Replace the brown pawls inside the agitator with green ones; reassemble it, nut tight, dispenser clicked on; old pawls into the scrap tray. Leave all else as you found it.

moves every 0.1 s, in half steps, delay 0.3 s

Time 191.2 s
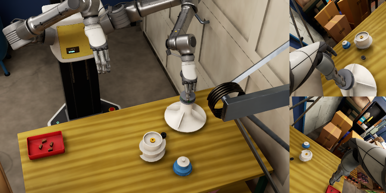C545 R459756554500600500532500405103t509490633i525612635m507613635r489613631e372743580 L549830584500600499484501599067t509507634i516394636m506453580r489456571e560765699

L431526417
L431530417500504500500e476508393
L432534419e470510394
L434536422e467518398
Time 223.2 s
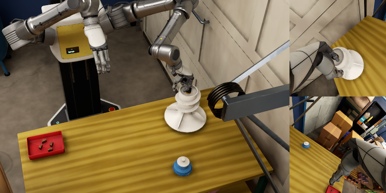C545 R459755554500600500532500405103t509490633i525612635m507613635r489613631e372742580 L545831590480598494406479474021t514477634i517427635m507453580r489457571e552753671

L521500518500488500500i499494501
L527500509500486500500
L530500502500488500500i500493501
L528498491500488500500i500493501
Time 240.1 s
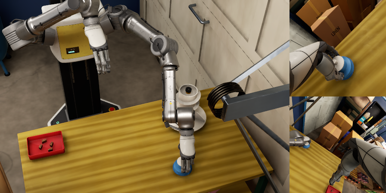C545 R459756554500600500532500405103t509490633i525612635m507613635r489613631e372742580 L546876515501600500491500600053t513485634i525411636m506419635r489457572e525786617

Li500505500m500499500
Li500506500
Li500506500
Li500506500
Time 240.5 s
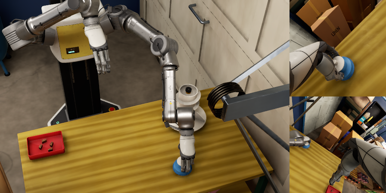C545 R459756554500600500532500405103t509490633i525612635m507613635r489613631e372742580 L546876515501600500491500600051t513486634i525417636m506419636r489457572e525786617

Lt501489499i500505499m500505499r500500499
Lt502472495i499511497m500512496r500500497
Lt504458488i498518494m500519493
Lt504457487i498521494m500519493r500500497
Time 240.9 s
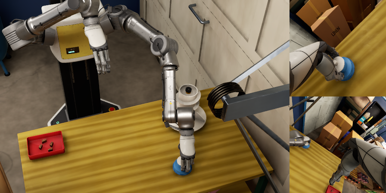C545 R459756554500600500532500405103t509490633i525612635m507613635r489613631e372742580 L546876515501600500491500600049t513486634i526422636m506420635r489457571e525786617

Lt504457486i497524493m500520493r500500497
L497492504t504458487r500500497
L497484504t504458486r500500497
L496466507t504457486r500499497e498484502
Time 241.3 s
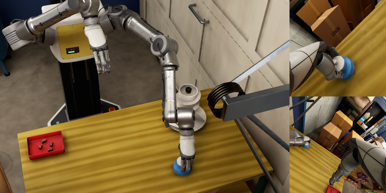C545 R459756554500600500532500405103t509490633i525612635m507613635r489613631e372742580 L546876515501600500491500600044t513482634i527421635m507422635r489457567e525786617

L497448516t504461488i497521494m499518494r500499497e500462508
L500428531t503467492i497518496m499515496r500499497
L501412547t503469493i497517496e524422541
L504404562t503467492i497518496m500516495r500499498e539418563
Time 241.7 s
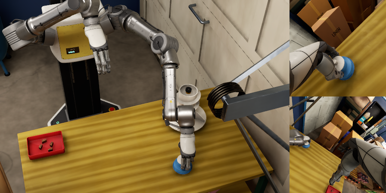C545 R459756553500600500532500405103t509490633i525612635m507613635r489613631e372742580 L547871516501600500491500600044t513482634i526421635m507422635r489456563e525780618

L506404573t503463490i498521495m500518494e552428579
L507408579t504459487i498523494m500519493r500498499e560442591
L506412583t505457486i497523493m499520492e564458600
L507416589t505457486e568474609
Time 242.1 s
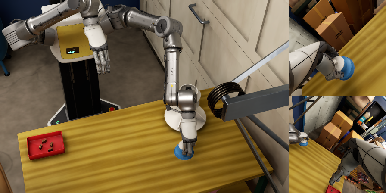C545 R459755554500600500532500405103t509490633i525612635m507613635r489613631e372742580 L548853527501600499491501600045t513483634i526422636m507422635r489455561e532762631

L508420593t505457486e569492615
L507424597t505457486m500520493e563504614
L509428600t505457486
L511432602t505457486
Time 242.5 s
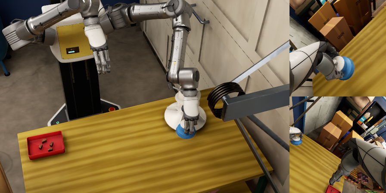C545 R459756554500600500532500405103t509490633i525612635m507613635r489613631e372742580 L550836544501600499491501600044t513482634i526422635m506422635r489453560e545754654

L510436604t505457486
L509444608t505457486
L511452610502498500500t505457486
L511466608t505457486
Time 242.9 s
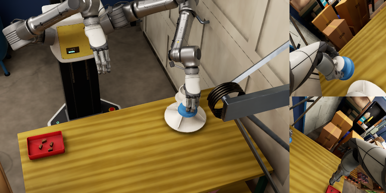C545 R459756554500600500532500405103t509490633i525612635m507613635r489613631e372742580 L552822565501600499491501600044t513482634i526422635m507422635r489453560e553752678

L512484604t505457486e510526596
L510504585t505457486
L505520558t505457486
L502524531t505457486
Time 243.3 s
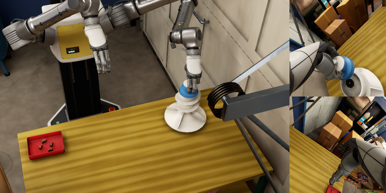C545 R459755554500600500532500405103t509490633i525612635m507613635r489613631e372743580 L555816586501600498490502600044t513482634i526422635m507422635r489453560e557757701

L500520512t503465490i497519495m499516495
L499512504t503469493i497517496m500514496
Lt503469493
L497498504t503468493i498517496
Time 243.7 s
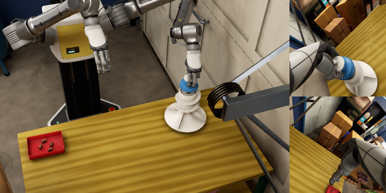C545 R459756554500600500532500405103t509490633i525612635m507613635r489613631e372743580 L556819594501600499490501600044t513482634i526422635m507422635r489453560e558761708

Lt503468492
Lt503468492
L498502498508500502500t503468492m499514495
L500510492518502503500t503468492e501486453
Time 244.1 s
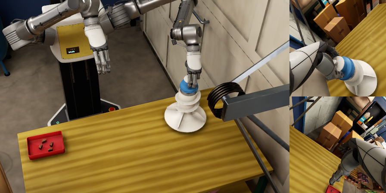C545 R459756554500600500532500405103t509490633i525612635m507613635r489613631e372743580 L556821594501600500490501600045t513483634i526422636m507422635r489453560e558761708

L500514490520502504500t503468492e500484447
L500516492514500503500t503468492
L499510496506500499500t503468492
L500508500t503468492
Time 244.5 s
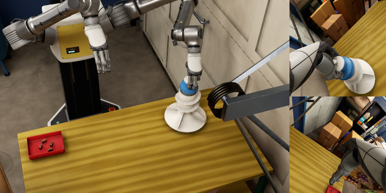C545 R459756554500600500532500405103t509490633i525612635m507613635r489613631e372742579 L557823593499600509491491599045t513483634i526422636m506422635r489453560e558759702

L496506501t503468492
L492504500496500499500t503468492
L491502502494500499500t503466491i497518495m500515495
L497502506492500500500t504462489i497520494m500516494
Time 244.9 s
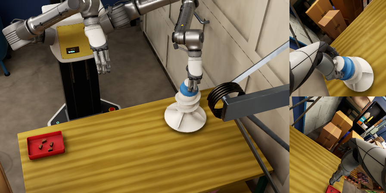C545 R459755554500600500532500405103t509490633i525612635m507613635r489613631e372742580 L557825593499599512491488599045t513483634i526422636m506422635r489453560e558759700

L498504508490500500500t505458487i497522494m500518494
L500506508488500498500t505456485i497523493m500519493
L498508508490500498500t505456486
L497510506t505456486
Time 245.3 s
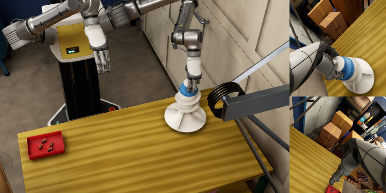C545 R459756554500600500532500405103t509490633i525612635m507613635r489613631e372742579 L556826593499600507491493599044t513483634i526422635m506423635r489453560e558760702

L497510504t505456486
Lt505456486
Lt505456486
Lt505456486
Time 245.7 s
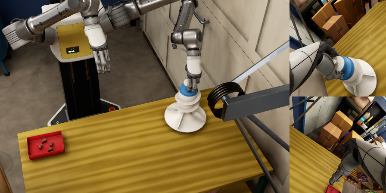C545 R459755554500600500532500405103t509490633i525612635m507613635r489613631e372742579 L557827594500600501491499600044t513483634i526422635m507423635r489453560e559762706

L498510502500500500500t505456486
L498512502t505456486
L499514504t505456486i497522494
L499516504t505456486
L499518504t505456486
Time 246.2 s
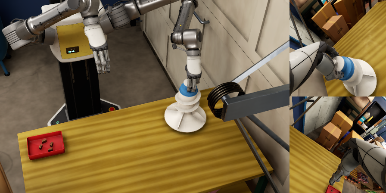C545 R459755554500600500532500405103t509490633i525612635m507613635r489613631e372743579 L557827594500600501491499600044t513483634i526423635m507423634r489453560e559762706

Lt505456486
Lt505456486
Lt505456486
Lt505456486
Lt505456486
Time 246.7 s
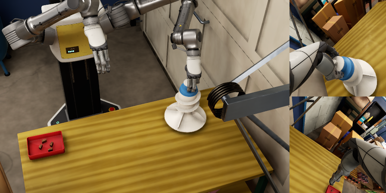C545 R459755554500600500532500405103t509490633i525612635m507613635r489613631e372743579 L557827594500600500491500600044t513483634i526423635m507423634r489453560e559762706

L500516502t505456486
L500510502t505456486
L499506504t505456486
L500502502t505456486m499519493
L500496502t505456486
L499492504t505456486
L500492502t505456486
Lt505456486
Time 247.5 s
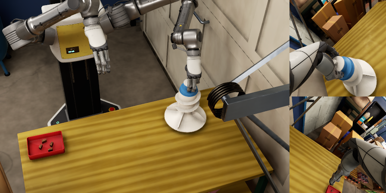C545 R459756554500600500532500405103t509490633i525612635m507613635r489613631e372743580 L557827594500600501491499600044t513483634i526422635m506423634r489453560e559762706

L498492502t505456486
Lt505456486
L498496502t504456486
Lt504456486
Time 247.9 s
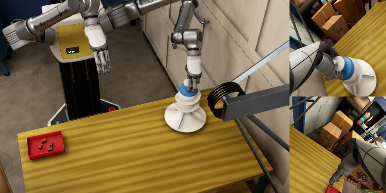C545 R459756553500600500532500405103t509490633i525612635m507613635r489613631e372742580 L557827594500600501491499600044t513483634i526422636m506423635r489453560e559762706

Lt504456486
Lt504456486
Lt504456486
L498498502t504456486
Lt504456486
Lt504456486
Lt504456486
L498496502t502470493i498515496m500513496
L500494502t500493499i500504499m500503499
L500492502500498500500t500501500i500499500m500499500
hold
L499492504500500500500i499499500
Lt500500499m500499500
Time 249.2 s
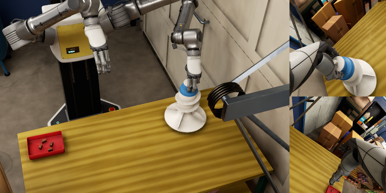C545 R459756554500600500532500405103t509490633i525612635m507613635r489613631e372742580 L557827594500600501491499600046t513484634i527421635m506422635r489453560e559762706

L498496502t500503500i500497500m500497500
Lt499505500i499493500m500492500r500502504
Lt499505500i499490499m500490500r500501506
Lt499505500i499490500m500489500r500501506
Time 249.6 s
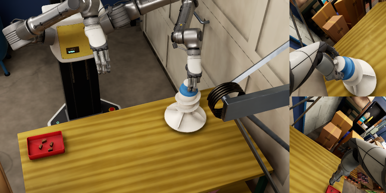C545 R459756554500600500532500405103t509490633i525612635m507613635r489613631e372742579 L557826594500600501491499600051t513486634i526418636m506419635r489453560e559762707

Li500494500m500494500r500501506
Lr500502505
L498494502
L498484502t500499500
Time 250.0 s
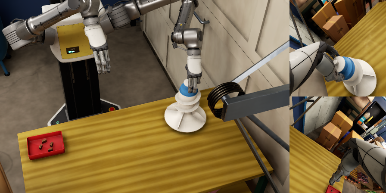C545 R459756554500600500532500405103t509490633i525612635m507613635r489613631e372742579 L557826594500600501491499600069t512492634i525407636m506407635r489455567e559762707

L496470501t500499500r500500501
L495458503
L498446502
L498434502
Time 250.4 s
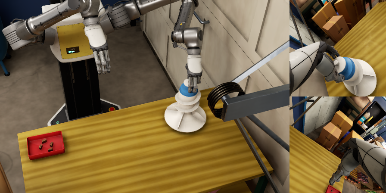C545 R459756554500600500532500405103t509490633i525612635m507613635r489613631e372742579 L557823594500600501491499600069t512492634i526406636m506407635r489457571e559762707

L496426501
L496426501
L496430501
L496442501
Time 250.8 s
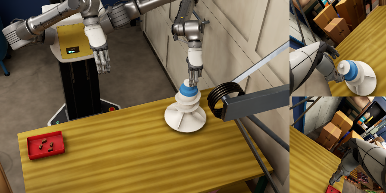C545 R459756554500600500532500405103t509490633i525612635m507613635r489613631e372742579 L557813594500600501491499600069t512492634i526406636m506407635r489457571e558761708

L498456500
L498476500
L498490502
hold
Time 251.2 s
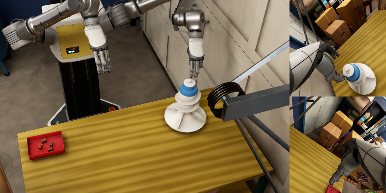C545 R459756554500600500532500405103t509490633i525612635m507613635r489613631e372742579 L557799594500600501491499600069t512492634i526406636m506407635r489457571e557758707

hold
hold
hold
hold
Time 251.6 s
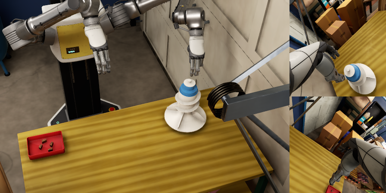C545 R459756554500600500532500405103t509490633i525612635m507613635r489613631e372742579 L557798594500600501491499600069t512492634i526406636m506407635r489457571e557758707

hold
hold
hold
hold
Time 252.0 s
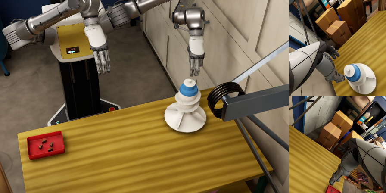C545 R459756554500600500532500405103t509490633i525612635m507613635r489613631e372742579 L557798594500600501491499600069t512492634i526406636m506407635r489457571e557758707

hold
hold
hold
hold
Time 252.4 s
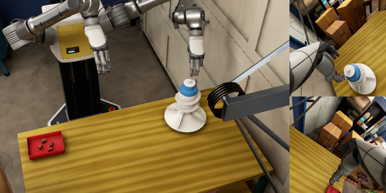C545 R459756554500600500532500405103t509490633i525612635m507613635r489613631e372742579 L557798594500600501491499600069t512492634i526406636m506407635r489457571e557758707

done
